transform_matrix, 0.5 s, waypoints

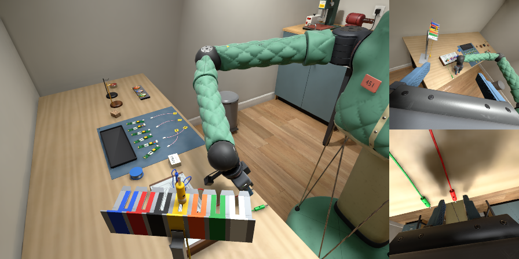R 613 -5 813, -44 -6 -90, 12 -99 0, 42. L 490 374 1367, 63 -56 -54, -54 -81 22, 110. Camera 905 470 1453, -21 -79 -58, -95 30 -6
right matrix: 0.892 0.122 -0.436 0.613 0.108 -0.992 -0.056 -0.005 -0.440 0.003 -0.898 0.813; gripper: 0.042
left matrix: 0.563 -0.538 0.627 0.490 -0.149 -0.812 -0.564 0.374 0.813 0.224 -0.538 1.367; gripper: 0.110

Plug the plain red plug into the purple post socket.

right matrix: 0.891 0.126 -0.436 0.613 0.112 -0.992 -0.059 -0.006 -0.440 0.004 -0.898 0.795; gripper: 0.028
left matrix: 0.562 -0.539 0.628 0.490 -0.149 -0.812 -0.564 0.374 0.813 0.223 -0.537 1.367
